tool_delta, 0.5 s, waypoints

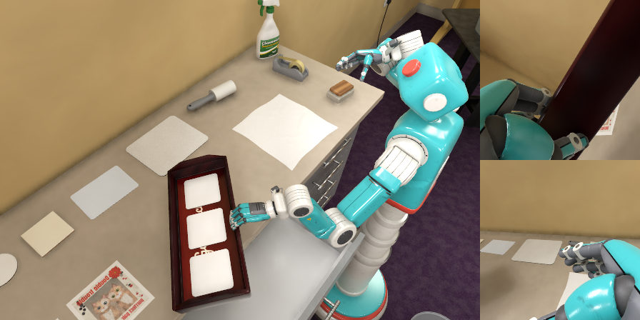R 296 579 800, -63 51 -58, -68 0 73, 63, tips 10 -8 81, 14 69 82, 3 70 83, -8 70 80, -19 69 68. L -7 768 453, -55 83 -13, 83 56 4, 9, tips 11 -18 82, 14 -39 81, 4 -34 82, -8 -37 80, -17 -43 72. Camera 947, 0 76 65, 100 0 0

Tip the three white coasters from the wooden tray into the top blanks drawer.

R500500500 L471518487482481463491t504465479i500510496m499509495r500504498l501501500
